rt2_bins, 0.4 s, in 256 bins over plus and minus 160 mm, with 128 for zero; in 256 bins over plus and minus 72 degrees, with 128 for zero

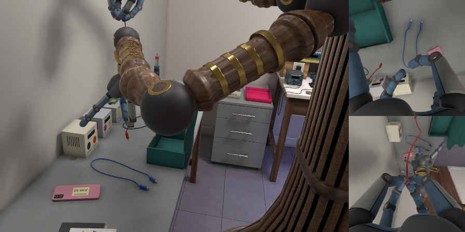R 673 -6 1335, 15 42 -90, -69 69 20, 7, tips 0 -12 178, 12 5 178, -3 14 178, -14 -6 178. L 616 112 996, 0 -1 -100, -50 87 -1, 17, tips 0 18 163, 146 0 157, 0 -18 163, -146 0 157. Base. Camera 330 1024 1465, 13 -90 -42, -99 -16 5

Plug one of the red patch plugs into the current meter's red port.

0 128 113 96 128 128 128 255 128 128 128 128 128 128 128 128 128 128 128 128 128 128 128 128 128 128 233 128 128 128 128 128 128 128 128 128 128 128 128 128 128 128
